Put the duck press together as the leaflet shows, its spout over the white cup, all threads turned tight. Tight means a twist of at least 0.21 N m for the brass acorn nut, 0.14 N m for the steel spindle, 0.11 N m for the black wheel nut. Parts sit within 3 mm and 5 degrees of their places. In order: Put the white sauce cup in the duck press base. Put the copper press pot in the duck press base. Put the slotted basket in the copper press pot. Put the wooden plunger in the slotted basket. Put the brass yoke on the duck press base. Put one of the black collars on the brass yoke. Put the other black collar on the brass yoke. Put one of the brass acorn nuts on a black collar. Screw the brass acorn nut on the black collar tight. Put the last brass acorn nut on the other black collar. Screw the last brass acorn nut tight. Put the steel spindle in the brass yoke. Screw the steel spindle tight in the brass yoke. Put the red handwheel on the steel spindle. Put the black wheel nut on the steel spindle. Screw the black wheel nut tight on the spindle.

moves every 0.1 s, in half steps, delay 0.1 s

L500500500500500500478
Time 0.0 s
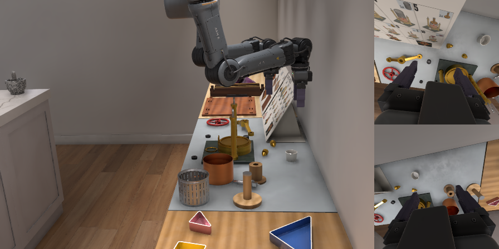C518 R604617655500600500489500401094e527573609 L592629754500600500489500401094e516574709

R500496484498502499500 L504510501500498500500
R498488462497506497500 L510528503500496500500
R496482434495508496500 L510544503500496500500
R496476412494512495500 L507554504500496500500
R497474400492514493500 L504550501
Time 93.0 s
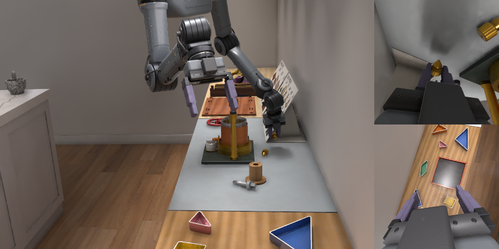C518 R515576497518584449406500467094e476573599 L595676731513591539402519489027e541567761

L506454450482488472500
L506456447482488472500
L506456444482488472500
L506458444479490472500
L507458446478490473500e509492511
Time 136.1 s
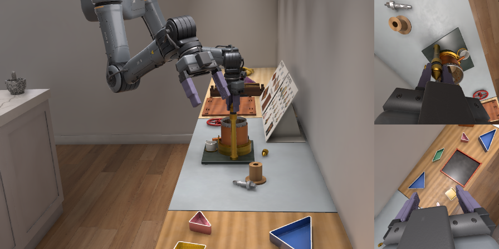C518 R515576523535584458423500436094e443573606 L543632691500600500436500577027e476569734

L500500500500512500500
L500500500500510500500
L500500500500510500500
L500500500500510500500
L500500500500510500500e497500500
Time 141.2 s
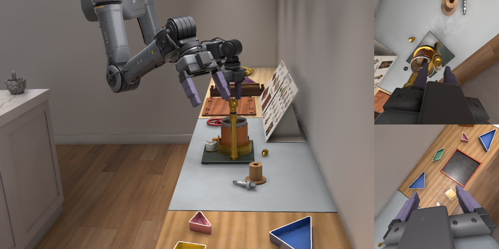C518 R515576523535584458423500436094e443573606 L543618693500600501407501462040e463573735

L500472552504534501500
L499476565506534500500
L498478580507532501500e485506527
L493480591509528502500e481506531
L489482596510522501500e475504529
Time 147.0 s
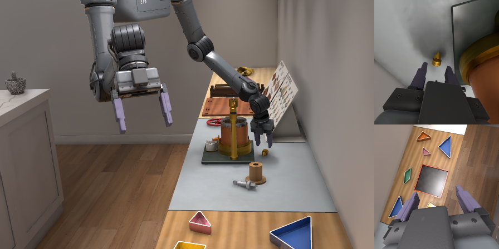C518 R476576472518584449406500467094e436573574 L579680707514596524413500549046e511568726

hold
hold
L500518503500498500500
L503534505500494500500
L503536505
L505534507
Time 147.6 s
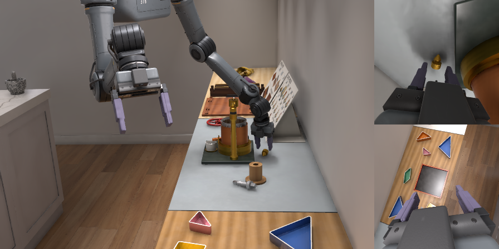C518 R476576472518584449406500467094e436573574 L580685708513596524412500547046e513569723

L503530508
L505520504
L502510501
hold
hold
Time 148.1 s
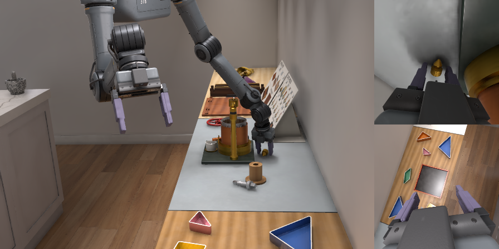C518 R476576472518584449406500467094e436573574 L580690709513596524412500547046e519568715

L499500502500500500460
L500500500500500500460
L500500500500500500460
hold
L500500500500500500460
L500500500500500500472
hold
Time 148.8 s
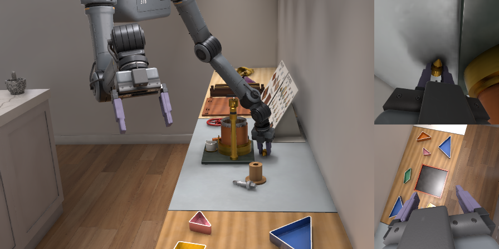C518 R476576472518584449406500467094e436573574 L580690709513596524412500547027e519568716

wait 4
L500478500500498497500
L501454498498494493500e449508554
L505438497495486485500e436506559
L512430489491480477500
L516428485489478472500
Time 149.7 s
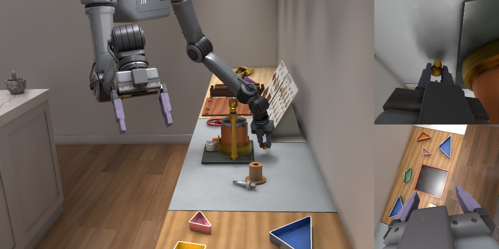C518 R476576472518584449406500467094e436573574 L582678708521595522408512538027e507569728

L516432485488476474500
L516434482488478474500
L515436479487478475500
L514438480485478474500
L516440482485478474500
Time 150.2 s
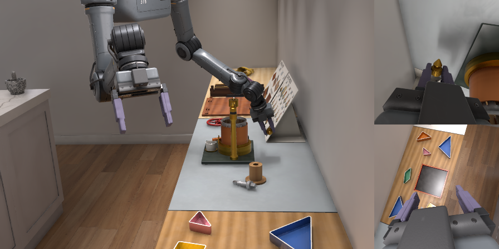C518 R476576472518584449406500467094e436573574 L586659703540590517409538515027e496568736

L513440482484480476500
L513440482483480477500e471498509
L513442482481480476500
L513444482480482477500
L513446482480482477500
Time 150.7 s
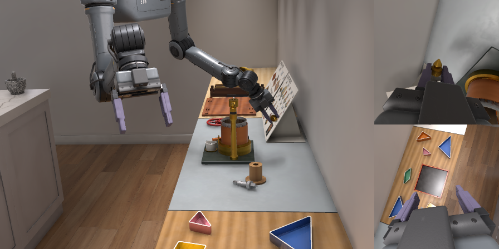C518 R476576472518584449406500467094e436573574 L589643698556582511419557490027e489567740

L513446482480482477500
L510446482477484478500
L510446482477484478500
L511446484477484478500
L511448484476484479500
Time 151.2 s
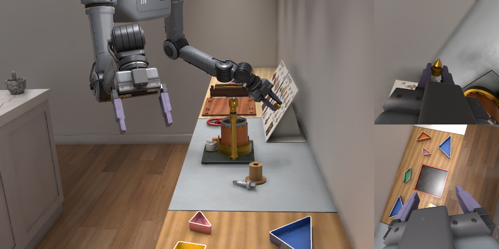C518 R476576472518584449406500467094e436573574 L592628693571570505436568464027e482567739

L511448484474486481500
L510450482474488481500
L507456485476488482500
L506464487480490486500
L505478491488494490500
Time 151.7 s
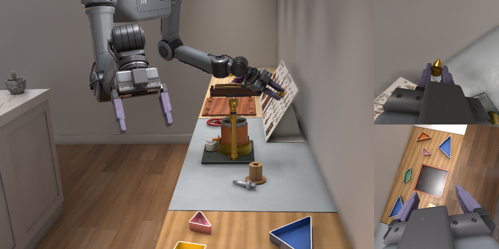C518 R476576472518584449406500467094e436573574 L594615689581558499452566442027e477567737

L504488495492498493500
L500496497
L500498500
hold
hold
B496501504
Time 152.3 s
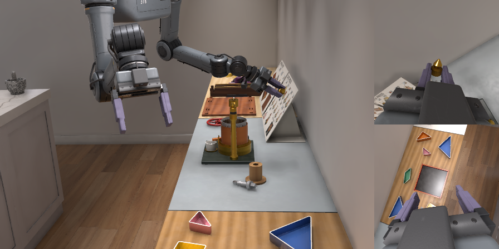C518 R476576472518584449406500467094e436573574 L595614688583556498455565439027e476567736

B486503517
B473505533
B461506548
B452507559
B447507564
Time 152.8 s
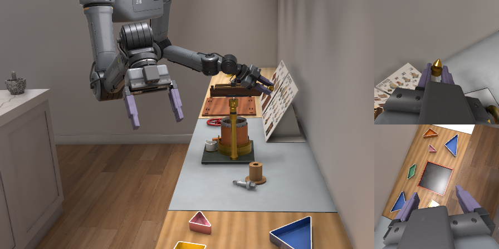C518 R484576481523584451409500458094e435573579 L583614707583556506460565435027e459567745

B448507564
B453506558
L503498497 B461506548
B473504533
B487502516
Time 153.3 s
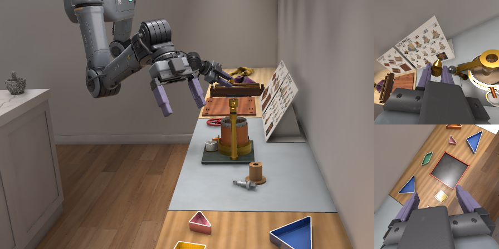C518 R498577509534584457422500438094e428573592 L540614752579556525477565428027e411567759

hold
hold
hold
hold
hold
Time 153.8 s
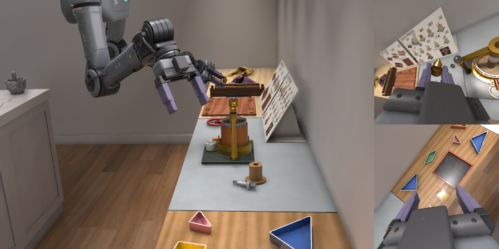C518 R500576510534584458423500437094e428573592 L538614754579556526478565427027e410568759

hold
L501500498498498496500
L505502497494498492500
L511506491489496485500
L515508489484492479500
L516510485480492475500
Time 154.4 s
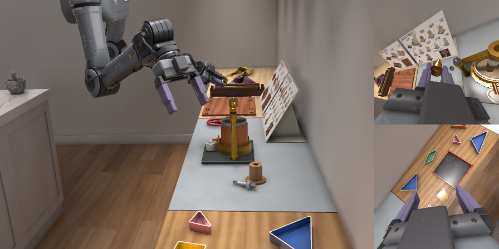C518 R500576510534584458423500437094e428573592 L540615752582551525486562423027e410568756

L516510485477492475500
L517510486477492475500
L519510484478494473500
L519510484478496473500
L517512486475496474500
